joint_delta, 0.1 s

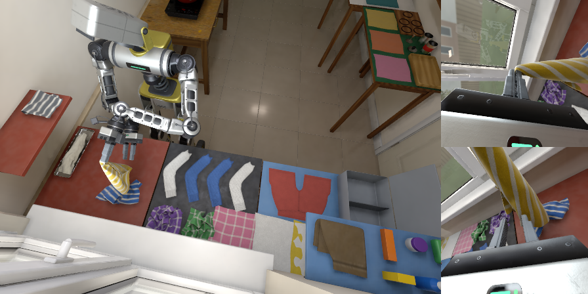R joints 24 4 -55 112 -26 -76 66, 485 33 1006, 91 15 -39, 3 -96 -28, 30. L joints 70 20 -62 111 11 -89 -26, 568 40 1185, 94 -6 -34, -34 -1 -94, 2. Torso joints 472. Base. Camera 779 552 1980, -43 -9 -90, -24 97 2

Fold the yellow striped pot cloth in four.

R530491472474490476442500 L500500500500499501500498 B500500500
